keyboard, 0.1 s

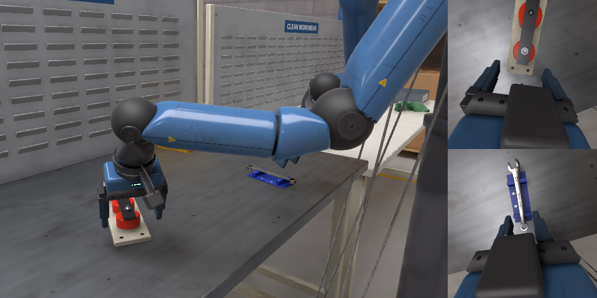R 179 317 983, -29 91 30, 71 0 70, 44. L -169 332 670, -16 91 39, 93 0 38, 90. Base. Camera 391, 1 28 96, 100 -2 0

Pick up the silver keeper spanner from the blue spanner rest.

R> a9 f7 w7 L> f7
